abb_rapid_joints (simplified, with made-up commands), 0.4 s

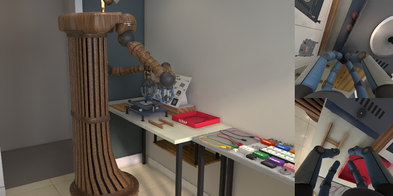R joints 79 55 -111 130 50 -99 76, 450 -265 188, 0 0 -100, 94 -35 0, 43, tips 0 -32 179, 32 0 179, 0 31 179, -32 0 179. L joints 49 43 -94 107 44 -100 120, 569 117 137, 0 0 -100, -44 -90 0, 21, tips 0 18 179, 21 0 178, 1 -22 179, -20 -1 179. Torso joints 551. Base. Camera -1232 -2185 789, 60 77 -22, 79 -61 0
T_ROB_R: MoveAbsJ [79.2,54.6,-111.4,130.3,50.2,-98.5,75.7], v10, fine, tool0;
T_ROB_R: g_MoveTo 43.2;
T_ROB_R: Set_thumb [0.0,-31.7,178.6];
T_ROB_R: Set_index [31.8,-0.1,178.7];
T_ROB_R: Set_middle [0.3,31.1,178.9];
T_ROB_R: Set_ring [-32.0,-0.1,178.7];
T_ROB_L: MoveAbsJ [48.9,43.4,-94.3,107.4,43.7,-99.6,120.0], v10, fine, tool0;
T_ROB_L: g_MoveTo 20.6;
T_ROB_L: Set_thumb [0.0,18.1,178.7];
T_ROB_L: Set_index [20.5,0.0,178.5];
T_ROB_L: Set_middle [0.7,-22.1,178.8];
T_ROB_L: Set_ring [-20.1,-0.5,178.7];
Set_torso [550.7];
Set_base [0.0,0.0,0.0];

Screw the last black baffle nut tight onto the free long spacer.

T_ROB_R: g_MoveTo 43.6;
T_ROB_R: Set_thumb [0.0,-31.0,178.3];
T_ROB_R: Set_index [31.9,-0.1,178.6];
T_ROB_R: Set_middle [0.6,31.0,178.8];
T_ROB_R: Set_ring [-32.1,-0.2,178.6];
T_ROB_L: MoveAbsJ [47.8,51.4,-100.0,107.2,50.5,-93.0,90.7], v80, fine, tool0;
T_ROB_L: g_MoveTo 5.6;
T_ROB_L: Set_thumb [2.0,5.1,171.7];
T_ROB_L: Set_index [6.5,-1.0,171.5];
T_ROB_L: Set_middle [-0.6,-3.1,168.8];
T_ROB_L: Set_ring [-2.1,0.5,168.7];
Set_base [0.1,-0.1,0.0];
